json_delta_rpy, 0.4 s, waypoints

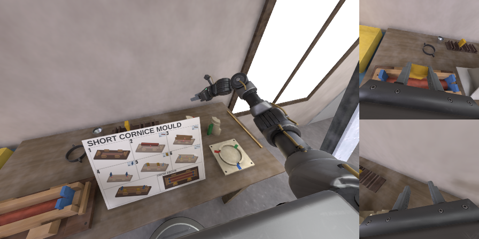R 758 -268 148, 60 52 -62, 66 -75 0, 46. L 329 540 202, 82 -6 -58, -7 -100 0, 38. Base. Camera 130 -19 591, 70 -16 -70, -23 -97 0

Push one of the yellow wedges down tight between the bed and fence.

{"right": {"position": {"x": 0.2, "y": -0.4, "z": -0.2}, "rotation": {"roll": -0.1, "pitch": 0.0, "yaw": -0.1}}, "left": {"position": {"x": -59.1, "y": 54.9, "z": -20.0}, "rotation": {"roll": 0.0, "pitch": -0.2, "yaw": 7.2}, "grip": 0.26}}
